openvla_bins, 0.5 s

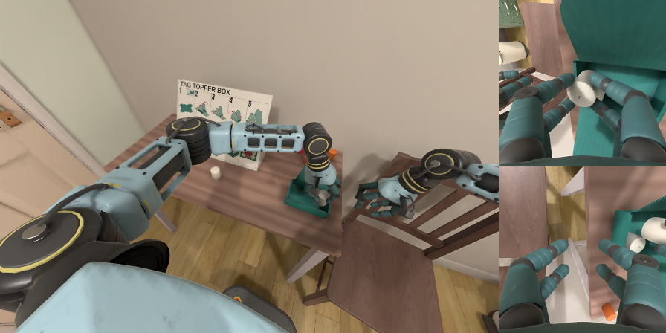R 372 122 528, -24 57 79, -89 -46 7, 36, tips 19 -26 131, 19 26 131, -19 26 131, -19 -26 131. L 240 93 544, 36 73 58, -84 -2 54, 17, tips 19 16 130, 19 -17 130, -19 -17 130, -19 16 130. Base. Head 27 48. Camera 566, 0 -67 -74

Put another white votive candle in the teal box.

128 128 128 128 128 128 81 128 128 128 128 128 128 128 128 128 128 128 128 129 149 154 128 128 128 4 128 128 128 128 128 128 128 128 128 128 128 128 128 128 128 128 128
